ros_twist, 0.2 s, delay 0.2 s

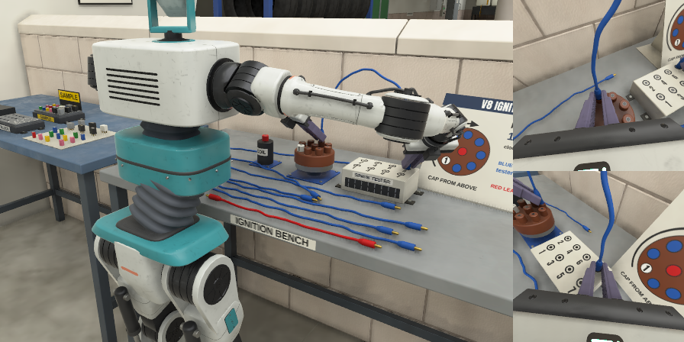R 530 -446 91, 58 47 -67, 64 -77 0, 15. L 539 -150 122, 72 -27 -65, -35 -94 0, 15. Base. Camera -728 -795 521, 77 54 -34, 57 -82 -1

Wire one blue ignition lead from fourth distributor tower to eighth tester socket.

right_twist: {linear: {x: 0.000, y: 0.000, z: 0.000}, angular: {x: 0.00, y: 0.00, z: 0.00}}
right_gripper: {position: 0.030}
left_twist: {linear: {x: 0.000, y: 0.000, z: 0.000}, angular: {x: 0.00, y: 0.00, z: 0.00}}
left_gripper: {position: 0.030}
cmd_vel: {linear: {x: 0.000, y: 0.000}, angular: {z: 0.00}}
